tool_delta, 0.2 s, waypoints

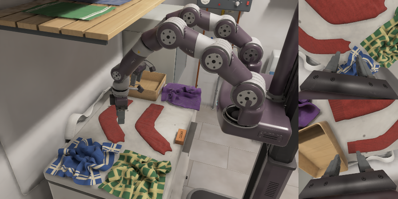R -62 666 1211, -19 98 10, -46 0 -89, 50. L -114 668 881, -5 100 0, 21 1 -98, 50. Base. Camera 812, 1 54 84, 100 -2 0

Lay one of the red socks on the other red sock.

R467523558501499505500 L486482551499504481500 B500500500
